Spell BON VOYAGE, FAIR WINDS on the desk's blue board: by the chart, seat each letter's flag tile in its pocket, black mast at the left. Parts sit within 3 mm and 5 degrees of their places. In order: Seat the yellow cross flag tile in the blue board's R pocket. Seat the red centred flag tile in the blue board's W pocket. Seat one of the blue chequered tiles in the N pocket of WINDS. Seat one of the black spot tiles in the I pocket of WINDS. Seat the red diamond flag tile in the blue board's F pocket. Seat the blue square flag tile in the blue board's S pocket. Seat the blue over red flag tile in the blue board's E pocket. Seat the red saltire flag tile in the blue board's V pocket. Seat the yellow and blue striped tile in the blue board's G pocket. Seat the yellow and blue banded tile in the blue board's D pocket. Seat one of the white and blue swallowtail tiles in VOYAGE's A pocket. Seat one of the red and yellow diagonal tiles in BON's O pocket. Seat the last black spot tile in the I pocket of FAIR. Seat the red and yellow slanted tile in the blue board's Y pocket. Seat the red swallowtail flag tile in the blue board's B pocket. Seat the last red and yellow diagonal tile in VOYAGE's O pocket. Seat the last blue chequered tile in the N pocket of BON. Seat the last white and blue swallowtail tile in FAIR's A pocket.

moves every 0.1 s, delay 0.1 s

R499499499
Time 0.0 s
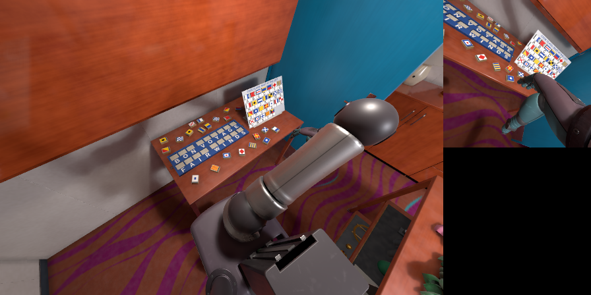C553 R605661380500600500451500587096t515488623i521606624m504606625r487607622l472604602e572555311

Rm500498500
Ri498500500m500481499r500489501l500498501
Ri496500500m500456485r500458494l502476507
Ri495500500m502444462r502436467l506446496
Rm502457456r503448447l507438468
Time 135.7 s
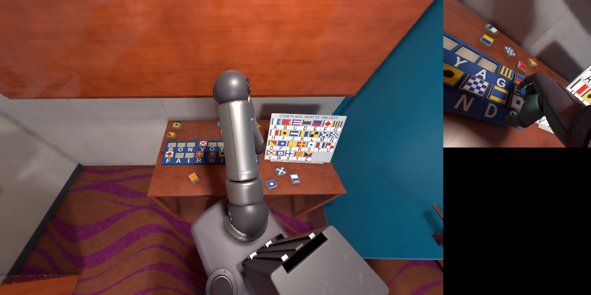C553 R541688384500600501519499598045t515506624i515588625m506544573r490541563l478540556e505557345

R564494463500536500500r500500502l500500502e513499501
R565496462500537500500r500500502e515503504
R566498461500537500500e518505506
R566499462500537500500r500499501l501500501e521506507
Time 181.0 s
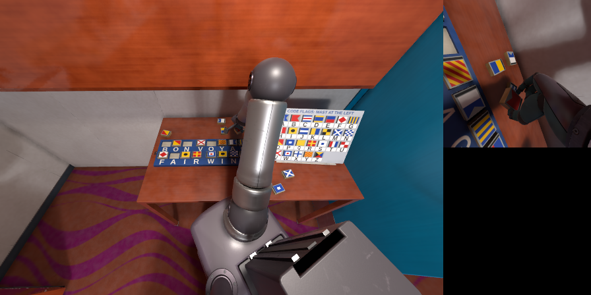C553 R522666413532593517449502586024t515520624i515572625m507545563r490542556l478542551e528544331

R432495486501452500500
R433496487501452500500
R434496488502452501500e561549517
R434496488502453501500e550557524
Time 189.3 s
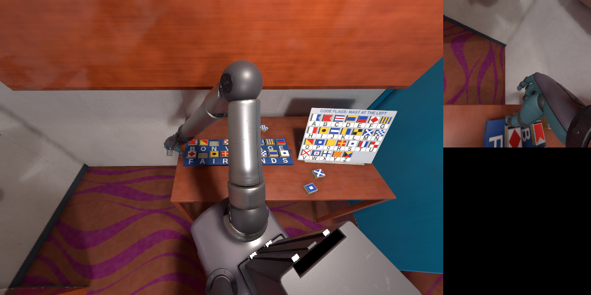C553 R434668368500600501410500543044t515506624i515588625m506543574r490540566l478539560e511547335

hold
hold
hold
hold
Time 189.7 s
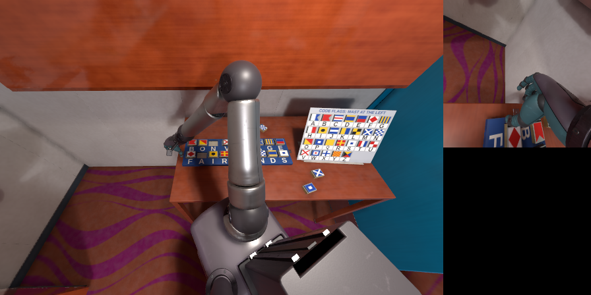C553 R433668368500600501409500542044t515506624i515588625m506543574r490540566l478539560e509547335

R502499503500502500500
R503499508499506501500
R506499520496516502500
R510499533494527504500
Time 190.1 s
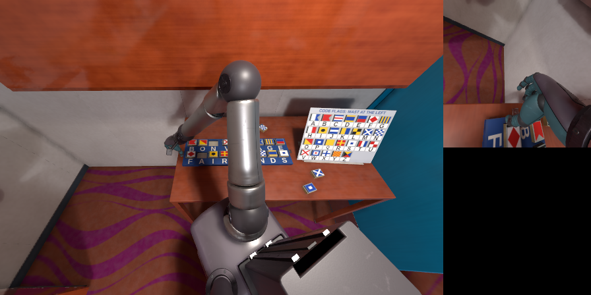C553 R433668370500600500411500546044t515506624i515588625m506543574r490540566l478539560e509547335

R515500547493537506500
R518499556492543508500
R520499559493547510500
R520499560494548511500
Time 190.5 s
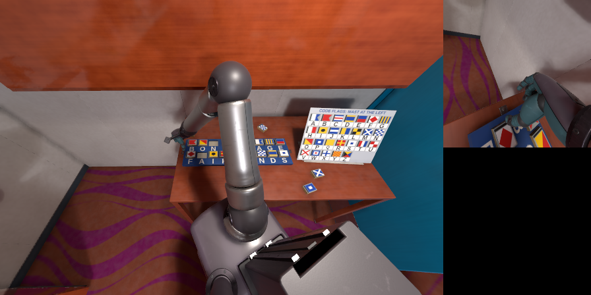C553 R437668385491599493437500578044t515506624i515588625m506543574r490540566l478539560e503547334

R520499560496549512500
R520499560497548512500
R519502555499545512500
R516505549501540510500
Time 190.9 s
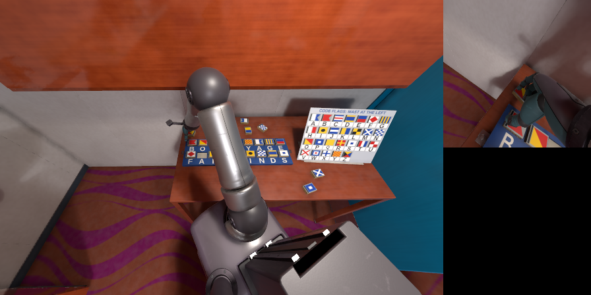C553 R443668405474597496487501599044t515506624i515588625m506543574r490540566l478539560e490549332

R512510535502530507500
R507512522502519504500
R504512511501510502500
R502510504
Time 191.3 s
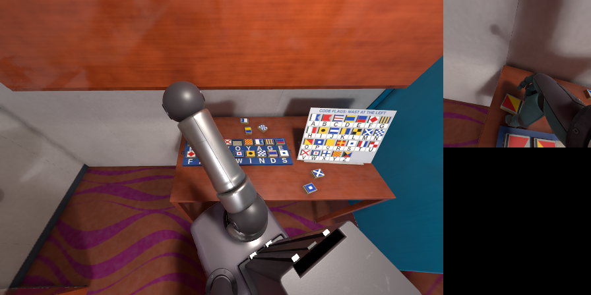C553 R446672417467594507521500598044t515506624i515588625m506543574r490540566l478539560e474557330

hold
R501503499
hold
hold
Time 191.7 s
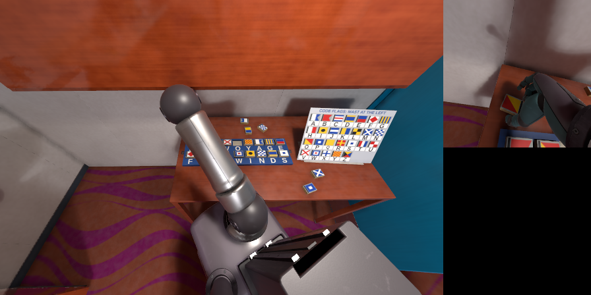C553 R446674418467594508522500597044t515506624i515588625m506543574r490540566l478539560e473559330

hold
hold
R502500500
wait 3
R501503500t500505500i500494500
R502507499t500511500i500487500
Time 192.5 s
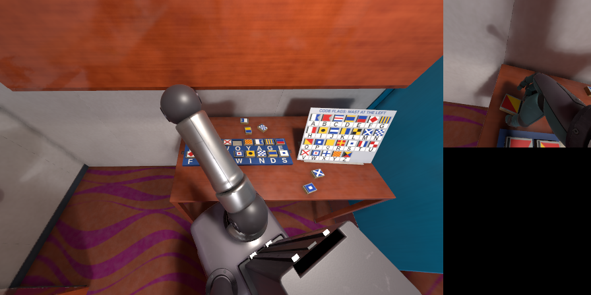C553 R447674418467594508522500598044t515506624i515587625m506543574r490540566l478539560e473559331

R502512499
R502515500500501501500t500510500i500489500
R502514500t500508500i500495500
R501511500t501499500
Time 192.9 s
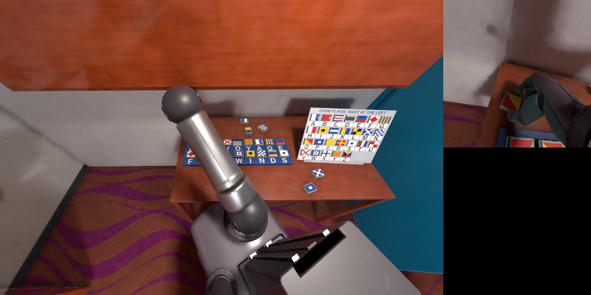C553 R447677418467594508522500597027t515517625i515575625m506543574r490540566l478539560e473561332

Rt501504499i501493499m500500498r500500499l501500499
Rt500506499i501491499m500500497r500500497l501500497
Rt500509498i501489498m500500497
Rt500509499m500500497r500500497
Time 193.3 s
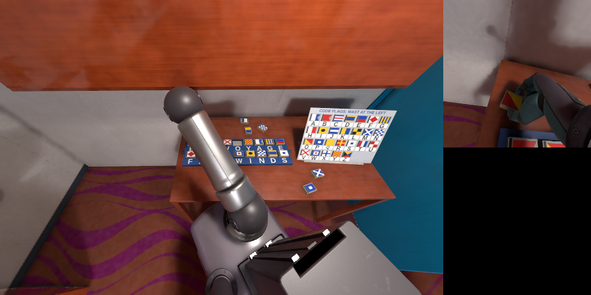C553 R447680418466594508523500597024t515518624i515571625m506543572r490540564l479539558e473562334

Rt500505499i500494499m500500497r500500497l501500497
Rm500500497
Ri501494499m500500497r500501497l500501498
hold
R501496499
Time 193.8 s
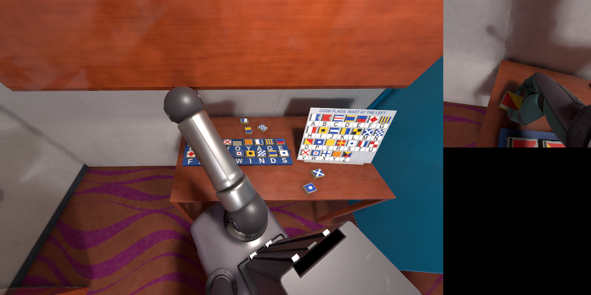C553 R447680418466594508523500597024t515518624i515571625m506543568r490540560l479539554e473562334

R501489499m500501499r500501499l500501499
R504480498500501500500
R509471496500505500500
R521471491500513499500
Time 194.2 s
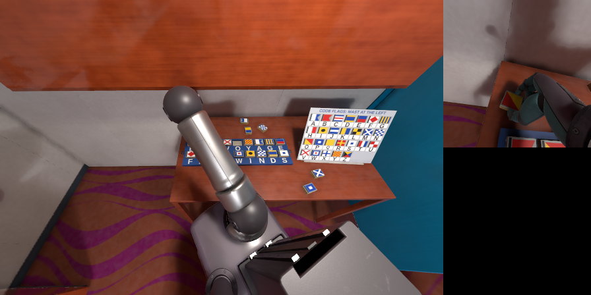C553 R447676417466594508524500597024t515518624i515571625m506544566r490542559l479541553e473559331

R536477484500523499500
R548486479499534498500t501507499
R556493477499542498500t501508499i501492499m500500499
R557496478499547498500t501510499i501491498m500501498r499501498l500501499
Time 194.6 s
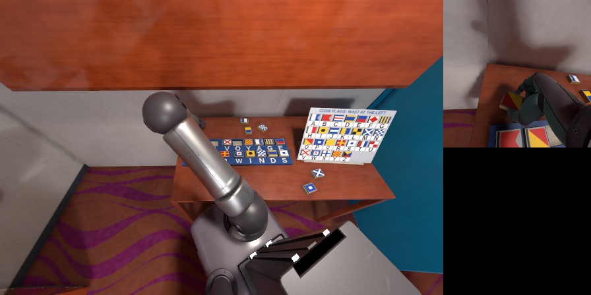C553 R457670414470594514543501590024t515518624i515571625m506544566r490542559l479541553e462559319

R555496480500549498500t501511499i501489498l500501498
R553497482500550498500t501512498i501488497m500501498
R551498483500551498500t501513498i501487497r500501499
R549499485499552498500
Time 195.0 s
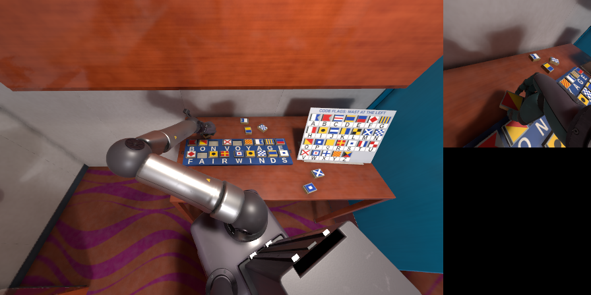C553 R478670407484595526587501549024t515519624i515571625m506545564r490543557l478542551e437587301

R547500486498552498500m500500499
R546500487498552499500r500500499
R544500489498552499500
R543499490498552500500
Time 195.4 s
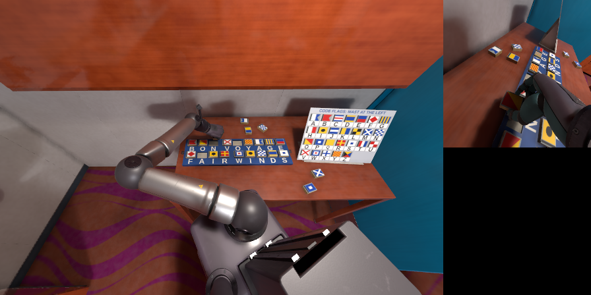C553 R492670403500596529600500500024t515519624i514570625m506545563r490543556l478542551e435599305

R541499491497553500500
R540498492497553501500
R538498494498553501500e534510560
R537497495498552502500
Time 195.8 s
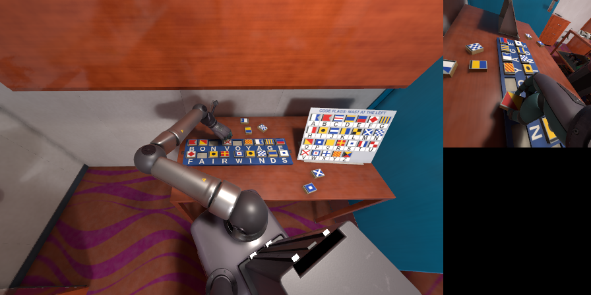C553 R507669399517596521578500438024t515519624i514570625m506545563r490543556l478542551e443605325

R535497495498552502500
R533498496498550502500
R529501497498546502500
R523506497499537502500e540504537
